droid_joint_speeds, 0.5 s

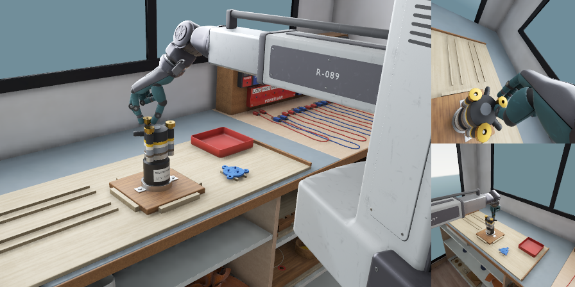R joints -23 89 134 25 -62 -48, 654 339 199, 1 -2 -100, 45 90 -1, 16, tips 17 33 121, 23 63 122, 6 64 123, -8 28 67, -17 30 58. Torso joints 710. Base. Camera -399 533 572, 87 -31 -38, -32 -95 3

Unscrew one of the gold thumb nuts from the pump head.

[0.02, 0.01, 0.238, 0.21, -1.30, -1.89, 0.99, 0.000, 0.000, 0.000, 0.000, 0.000, 0.000, 0.000, 0.000, 0.000, 0.000, 0.000, -0.003, -0.001, 0.001, -0.003, 0.000, 0.000, 0.000, 0.000]
